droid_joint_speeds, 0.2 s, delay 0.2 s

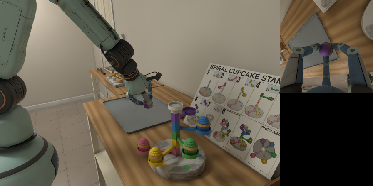R joints 18 15 124 59 25 85, 484 -66 1032, 46 22 -86, -79 -36 -50, 36, tips 0 -27 147, 22 13 147, -23 13 147. Torso joints 314. Base. Camera 140 -759 1344, 39 86 -33, 90 -44 -8

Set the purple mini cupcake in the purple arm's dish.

[0.33, 0.08, -0.50, -0.48, 0.26, 0.61, 0.85, 0.000, 0.000, 0.000, 0.000, 0.000, 0.000, 0.000, 0.000, 0.000, 0.000, 0.000, 0.000, 0.00]
